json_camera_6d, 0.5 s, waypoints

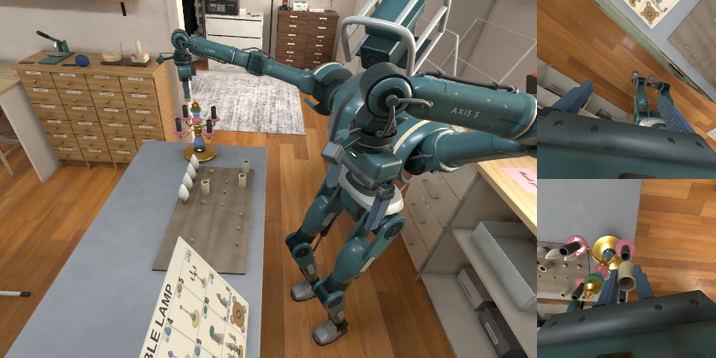R -336 -350 1236, -5 79 61, -30 -60 74, 26. L 150 39 548, -6 78 62, -40 -58 71, 110. Base. Camera 763, 5 -78 -62
{"right": {"position": [-0.336, -0.350, 1.236], "rotation": [-0.953, 0.143, -0.266, -0.298, -0.600, 0.743], "gripper": 0.026}, "left": {"position": [0.150, 0.039, 0.548], "rotation": [-0.915, 0.208, -0.346, -0.400, -0.585, 0.706], "gripper": 0.110}, "base": [0.000, 0.000, 0.000]}

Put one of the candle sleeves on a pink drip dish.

{"right": {"position": [-0.350, -0.337, 1.241], "rotation": [-0.953, 0.144, -0.266, -0.298, -0.600, 0.742], "gripper": 0.000}, "left": {"position": [0.150, 0.039, 0.548], "rotation": [-0.915, 0.208, -0.346, -0.400, -0.585, 0.706], "gripper": 0.110}, "base": [0.000, 0.000, 0.000]}
